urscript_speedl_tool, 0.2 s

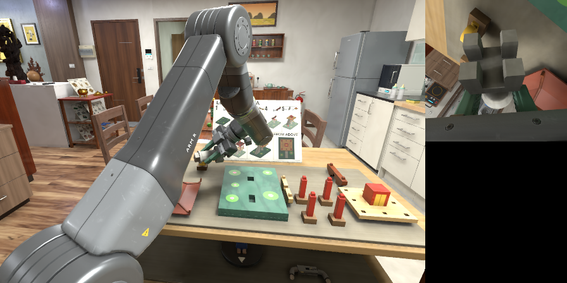R -25 332 754, -70 69 19, 30 52 -80, 39. Base. Camera 1299, 0 34 94, 100 0 0

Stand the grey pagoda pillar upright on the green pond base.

speedl(in_tool([0.001, 0.004, -0.055, 0.47, 0.19, -0.51]), a=5)
rq_move(255)
set_base([0.000, 0.000, 0.00])
